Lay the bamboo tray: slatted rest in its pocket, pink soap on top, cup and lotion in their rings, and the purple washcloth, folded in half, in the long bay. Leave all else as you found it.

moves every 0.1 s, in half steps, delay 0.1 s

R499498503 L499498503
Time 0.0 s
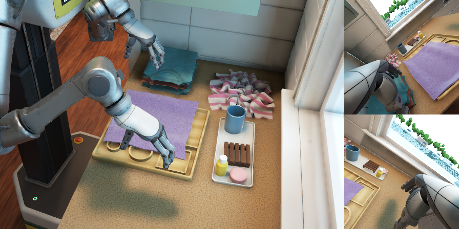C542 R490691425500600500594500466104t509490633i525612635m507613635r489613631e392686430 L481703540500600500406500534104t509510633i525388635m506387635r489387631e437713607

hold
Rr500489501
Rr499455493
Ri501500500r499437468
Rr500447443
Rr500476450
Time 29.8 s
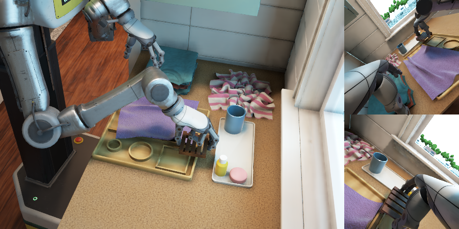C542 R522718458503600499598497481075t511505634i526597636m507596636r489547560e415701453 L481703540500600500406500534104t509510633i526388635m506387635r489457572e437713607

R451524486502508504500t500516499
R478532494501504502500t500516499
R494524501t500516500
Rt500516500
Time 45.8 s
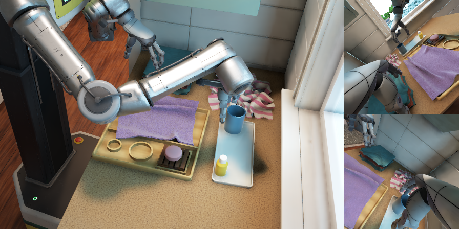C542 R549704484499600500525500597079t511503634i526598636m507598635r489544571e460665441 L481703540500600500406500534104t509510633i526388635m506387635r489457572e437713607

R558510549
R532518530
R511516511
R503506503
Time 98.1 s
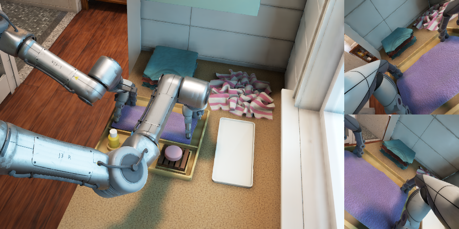C542 R523728489499600492520508598093t510496633i526606635m507606635r489543571e475675393 L469728503497599490469490405096t510504634i526391635m507393635r489457572e377649493

R497498499 L495502498502500499500m500494499
Lt500497500i500503501m500501500
R497494499 L496500500502500499500t500492501i500508502m500506501r500499498
R497478499 L495500498t500486502i500511502m500509501r500500497
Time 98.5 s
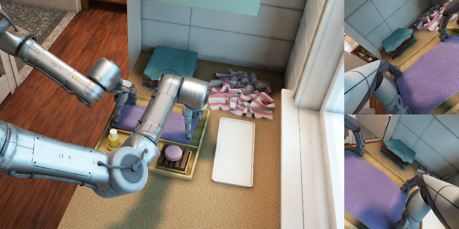C542 R523728489499600492520508598094t510496633i526606635m507606635r489543571e475675393 L469728503497600492469491405094t510501634i526391635m507392635r489457571e377648494

R497458497 Lt500489501r500500497
R497438497 L496500495500500500500t499496500r500500497
R497426497 L495500493t499502499i500502500m500503500r500500497
R497412497 L495500493500500500500t499504499i500502500r500500497
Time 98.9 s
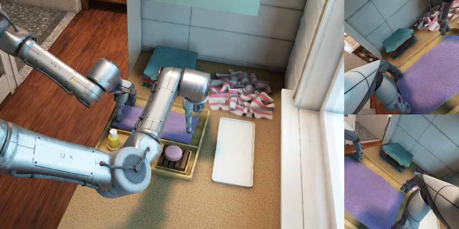C542 R523717489499600493520507598094t510496633i526606635m507606635r489543571e478673391 L469729503497600493470492405080t511493635i526397636m507397635r489456567e377648494

R496402495 Lt499504499r500499497
R496398495 L497498497500500500500
R496404495 L497494497r500499501
R496426495 L497478497t499502500r500500502
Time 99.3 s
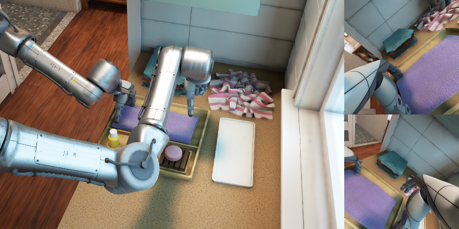C542 R522700488499600493520507598094t510496633i526606635m507606635r489543571e481668390 L469729503497600493470493405083t511497634i526397636m507398635r489455564e376648494

R497448497 L496460500i500501500r500501503
R497470499 L496440500
L497426497t499505499i500496499m500496500r500501505
R496496500 L497412497t499506499i500495499m500495500e500452522
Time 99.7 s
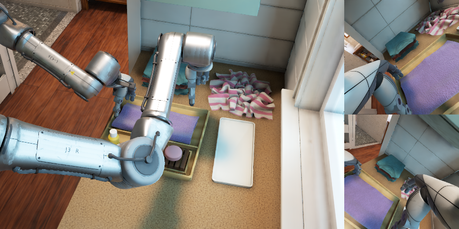C542 R522691488499600492520508598094t510496633i526606635m507606635r489543571e484664391 L468718503498600493470493405085t510499634i526398636m507398635r489457568e375643498

L498402496i500496500e500442522
L497400497t500502500e502442519
L496406495e504448514
L497426497e503460507
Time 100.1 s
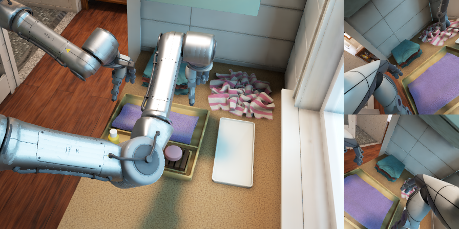C542 R522691488499600492520508598094t510496633i526606635m507606635r489543571e484664391 L468701502498600493470493405094t510504634i526394636m507394635r489457571e375634502

L497448499e505472502
L497470499
L497486499
R497496499
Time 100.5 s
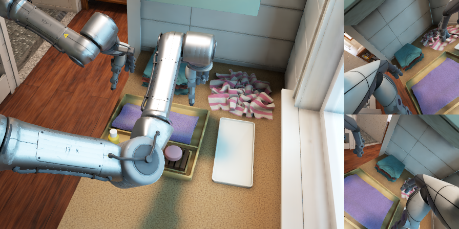C542 R522691488499600492520508598094t510496633i526606635m507606635r489543571e484664391 L468691502498600493470492405094t510504634i526394636m507394635r489457571e375627504

hold
hold
hold
R489520505506494499500 L506520499506504498500
R481548512513488499500 L516548502511510495500
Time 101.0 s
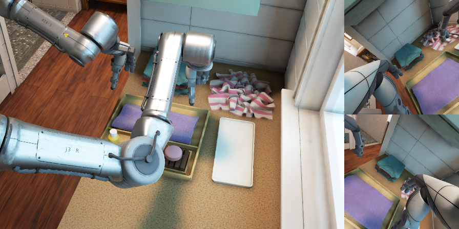C542 R522692488499600494519506598094t510496633i526606635m507606635r489543571e483665390 L469693502498600494469494405094t510504634i526394636m507394635r489457571e375628503

R471578519517484499500 L528578503517516493500
R469592524521482498500 L535592507519520490500
R466596523523480497500 L533596506519520490500e520558459
R473586518521482498500 L526586504518518490500
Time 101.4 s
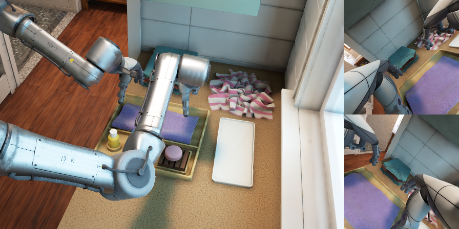C542 R516710493500600507506493600094t510496633i526606635m507606635r489543571e477674388 L476711504502600506457506410094t510504634i526394636m507394635r489457571e378639497

R481570510513488499500 L516568502512512493500
R486554504506496499500 L508556499507506495500
R491544499 L502544499
R495538498 L498540494
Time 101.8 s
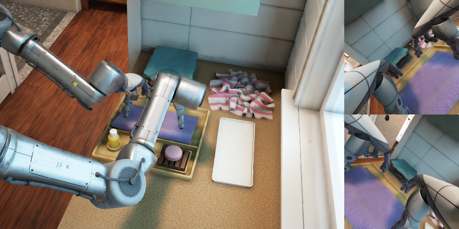C542 R514722495500599513501487599094t510496633i526606635m507606635r489543571e474678387 L479722504505599511453512413094t510504634i526394636m507394635r489457571e380645492

R495522493 L494522492
R492506486 L492508486
R492496482 L491498484
R493496479 L491496480e505498496
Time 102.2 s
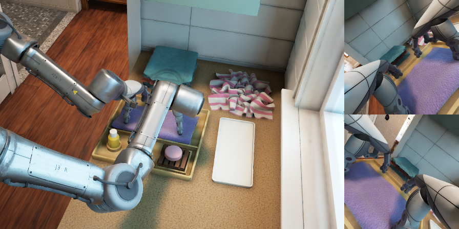C542 R513726493500599513501487599094t510496633i526606635m507606635r489543571e472681386 L479726502506599511453513413094t510504634i526394636m507394635r489457571e380649489

R494496481 L492496482e507496495
R495498483 L493496483
R495496487 L495498487
R495490493 L494492492
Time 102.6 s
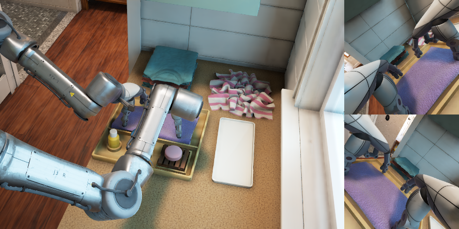C542 R512726490500599513501487599094t510496633i526606635m507606635r489543571e472682381 L478726499506599512453513413094t510504634i526394636m507394635r489457571e380649490

R497476497 L496476495
R497458497 L497458499
R497442499 L497442499
R496430500 L496430500e502458521
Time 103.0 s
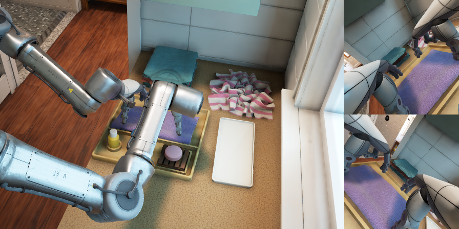C542 R512721489500599513501487599094t510496633i526606635m507606635r489543571e473681381 L478721498506599512453513413094t510504634i526394636m507394635r489457571e379647491

R497416499 L497416499e503448523
R497406499 L498408501e502446521
R497406499 L497408499e501450517
R496414500e519472514 L496414500e502452514
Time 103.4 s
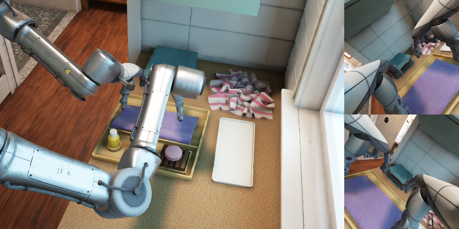C542 R513704489500599513501487599094t510496633i526606635m507606635r489543571e477677380 L478704498507599512453513413094t510504634i526394636m507394635r489457571e379637497

R496434500e513480514 L497432499
R497454499 L498454501
R498474501 L498476501
R497490499 L497488499
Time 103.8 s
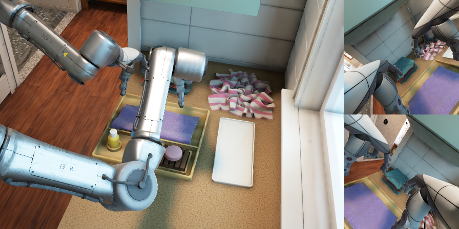C542 R512692489500599513501487599094t510496633i526606635m507606635r489543571e481672382 L478692498506599511453513413094t510504634i526394636m507394635r489457571e379628500

hold
hold
L496498500
hold
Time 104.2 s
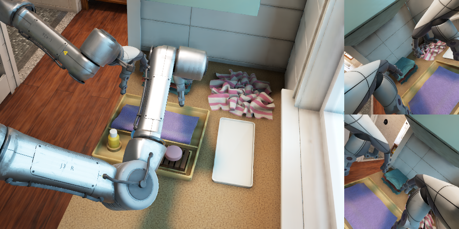C542 R512691489500599513501487599094t510496633i526606635m507606635r489543571e481672382 L478691498506599511453513413094t510504634i526394636m507394635r489457571e379628500

hold
hold
hold
hold
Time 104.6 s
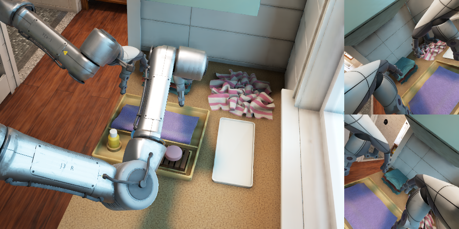C542 R512691489500599513501487599094t510496633i526606635m507606635r489543571e481672382 L478691498506599511453513413094t510504634i526394636m507394635r489457571e379628500

hold
hold
hold
hold
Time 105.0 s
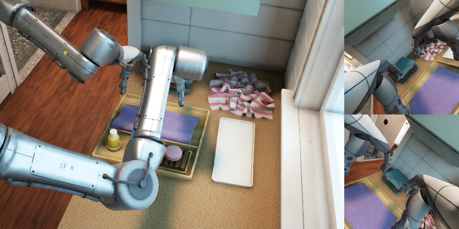C542 R512691489500599513501487599094t510496633i526606635m507606635r489543571e481672382 L478691498506599511453513413094t510504634i526394636m507394635r489457571e379628500

done
